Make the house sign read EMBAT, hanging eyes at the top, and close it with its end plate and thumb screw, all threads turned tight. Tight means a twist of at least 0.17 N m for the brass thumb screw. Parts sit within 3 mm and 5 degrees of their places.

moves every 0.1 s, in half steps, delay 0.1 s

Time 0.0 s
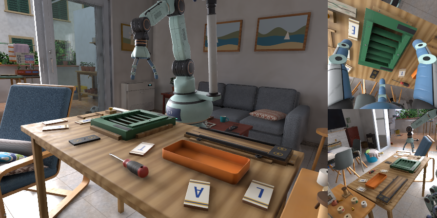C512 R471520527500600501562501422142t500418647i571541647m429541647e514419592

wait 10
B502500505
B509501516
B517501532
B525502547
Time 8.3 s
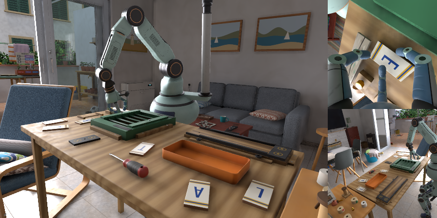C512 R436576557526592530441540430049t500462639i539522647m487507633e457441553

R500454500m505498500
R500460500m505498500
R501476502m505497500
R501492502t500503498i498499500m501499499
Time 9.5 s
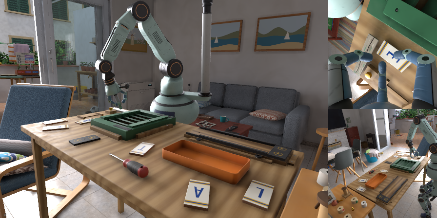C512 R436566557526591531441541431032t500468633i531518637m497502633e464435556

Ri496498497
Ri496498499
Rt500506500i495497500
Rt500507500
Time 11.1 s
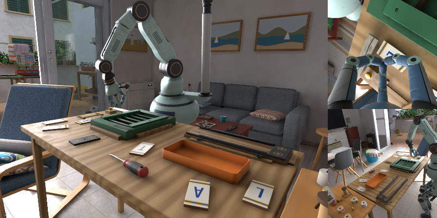C512 R436566557526591531441541431003t500490633i511506633m495504633e464435556

R502518499t500476511i525514514m471516514
R502518499t500479513
R502512499i509505506
Ri503502502
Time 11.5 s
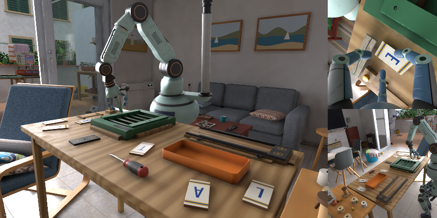C512 R436570557526591531441541431070t500458645i538521646m462522646e461437554

hold
R500500500499502498500
hold
R500500500500500500500
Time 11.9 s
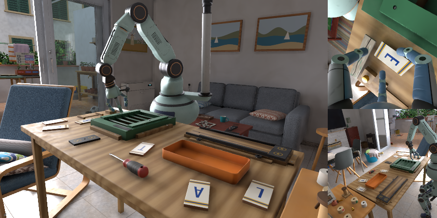C512 R436570557527591531440541431074t500455647i539523647m461523647e461438554

hold
hold
R500516500
R500530500
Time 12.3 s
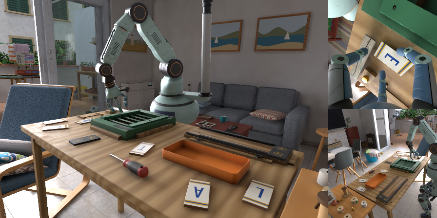C512 R436570557527591531440541431075t500455647i539523647m461523647e460438554

R499534498
R499530498t500505495i496498496m504497496
R500520500
R500510500t500505495i495497494m505497494
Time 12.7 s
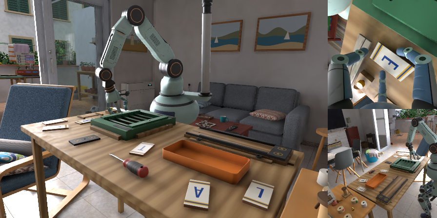C512 R437577557527591531441541431072t500456646i538522646m462522646e457442552

R500506500t500505494i496498494m504498494
R500508500t500505494i496498494m504498494
R500510500t500504495i496498494m500501500
R500510500i500501501
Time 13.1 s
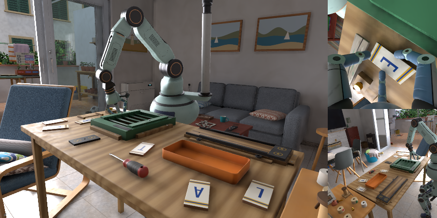C512 R437579557527591531441541431058t500464638i533519639m467518639e456443551

R500510500m499502503
R500512500t500501499
Rt500502497
Rt500503497
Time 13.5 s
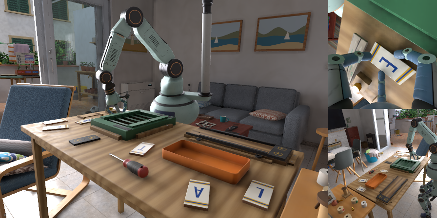C512 R436580556526592530440540430055t500467634i533516638m467515638e456444551

hold
Ri500503502
Rt500501500
hold
Rt500498503i496500499m504502499
Rt500500503i492498498m507500498
R504502502t500503501i489497497m511498497
R504490502
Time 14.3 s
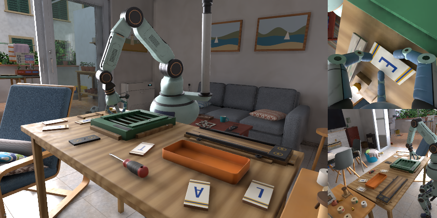C512 R436580556526592530440540430054t500468635i533516637m467515637e456444551

R502482503m510498498
R500476500
R500466500i490498497
R500456500
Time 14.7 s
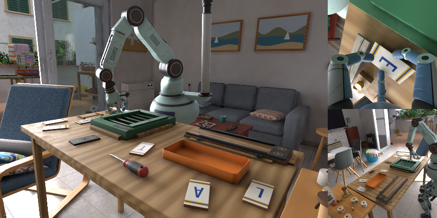C512 R437576556527591531441541431050t500471634i532515638m468515638e459440553

R500452500
R500458500
R500476500
hold
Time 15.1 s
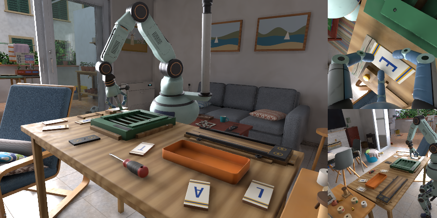C512 R436567556526591531440540431050t500471634i532515638m468515638e463436555

R500500500
hold
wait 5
R502496499
R510478494
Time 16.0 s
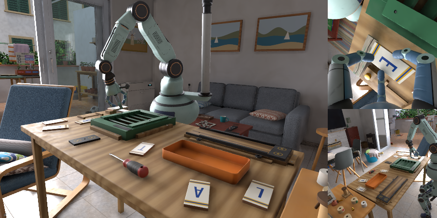C512 R437566556527591531441541431050t500471634i532515638m468515638e464435555

R522462486
R549466469m510498497
R572478452
R584488442502500499500
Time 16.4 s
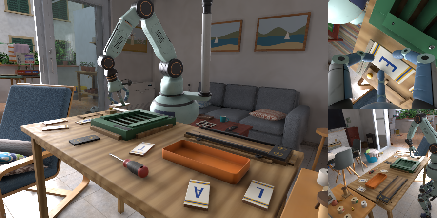C512 R442560553526591531440541431050t500471634i532515638m468515638e470431556

R586496441
R588500441501500497500
R590500440
R589500439501500497500
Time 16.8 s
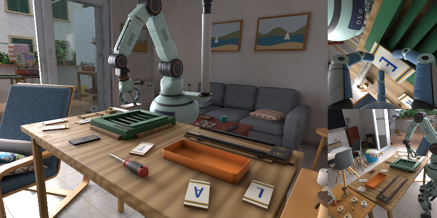C512 R461559540526591532441542431050t500471634i532515638m468515638e480428552

R589500439
R587500440
R588500441
R590502440501500497500
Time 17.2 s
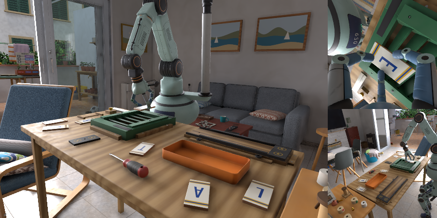C512 R481559528526591533441542431050t500471634i532515638m468515638e488428548

R589502439
R588500437500500496500
R589500439
R587500440
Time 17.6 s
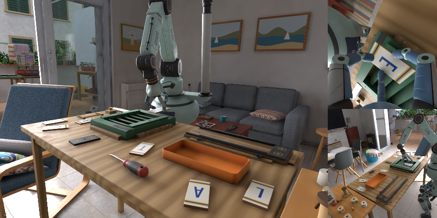C512 R501559515527590534442544431050t500471634i532515638m468515638e495430541

R589500439501500497500
R587500440
R587500440
R589502439501500497500
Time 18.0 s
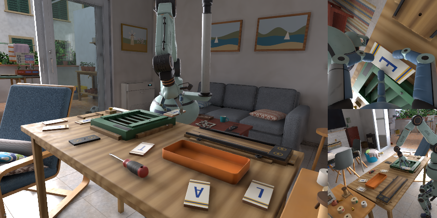C512 R520559502528590535443544431050t500471634i532515638m468515638e502433534

R587506440
R581526444
R567546453
R545554467
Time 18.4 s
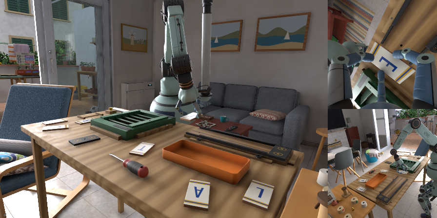C512 R539561490528589536443545431050t500471634i532515638m468515638e511440525

R521548482
R507528493
hold
hold
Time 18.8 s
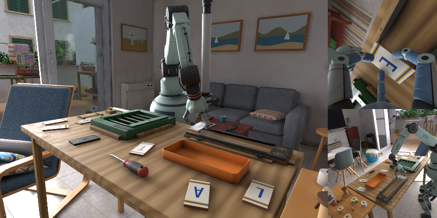C512 R546570485528589536443545432050t500471634i532515638m468515638e515448518

hold
hold
R500500500
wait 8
R499508503
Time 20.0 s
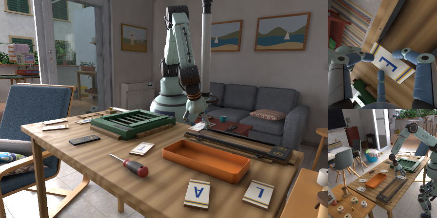C512 R546571485529589535443545431050t500471634i532515638m468515638e515448518

R498514504500502500500
R499514503
R500512500
R499508498
